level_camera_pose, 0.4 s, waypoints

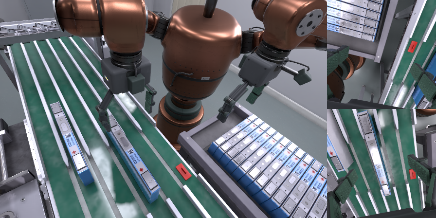R -57 371 322, 0 100 0, 80 0 60, 118. L 262 344 358, 0 100 0, -80 0 -60, 138. Camera 577, 8 71 70, 99 -11 0
R486593330500600500580500560118 L566586340500600500420500440138

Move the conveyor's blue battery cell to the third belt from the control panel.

R486586337500600501580500560138 L566586339500600500420500440138
